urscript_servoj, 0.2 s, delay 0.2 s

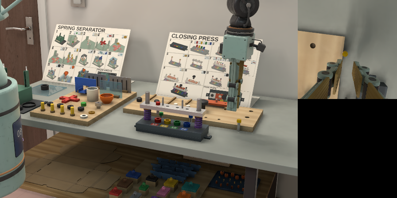R joints -1 48 93 0 41 32, 866 17 106, -3 0 -100, -52 -85 1, 27. Torso joints 152. Base. Camera 387 -1381 579, 12 94 -30, 99 -13 0
servoj([-0.0191, 0.8381, 1.6210, 0.0062, 0.7082, 0.5660])
rq_move(217)
set_torso([0.152])
set_base([0.000, 0.000, 0.0000])

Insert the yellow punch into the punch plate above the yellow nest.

servoj([-0.0152, 0.8810, 1.5862, 0.0010, 0.6738, 0.5654])
set_base([0.000, 0.000, -0.0002])
